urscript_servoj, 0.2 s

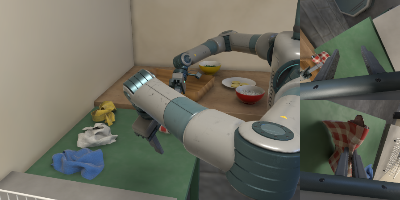R joints 78 61 -90 120 -71 47 -133, 503 -143 101, 0 71 -71, 0 71 71, 9. L joints 117 77 -110 122 -55 73 -161, 437 297 222, -7 -54 -84, 36 77 -52, 60. Torso joints 742. Base. Camera 241 1066 694, 27 -88 -39, -96 -28 -4
servoj([1.3593, 1.0604, -1.5656, 2.0909, -1.2422, 0.8239, -2.3290]) # right
rq_move(237) # right
servoj([2.0408, 1.3366, -1.9214, 2.1360, -0.9570, 1.2674, -2.8141]) # left
rq_move(135) # left
set_torso([0.742])
set_base([0.000, 0.000, 0.0000])

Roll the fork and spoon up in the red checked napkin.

servoj([1.3430, 1.0804, -1.5619, 2.0806, -1.2258, 0.8282, -2.3708]) # right
rq_move(241) # right
set_base([0.000, 0.000, -0.0002])
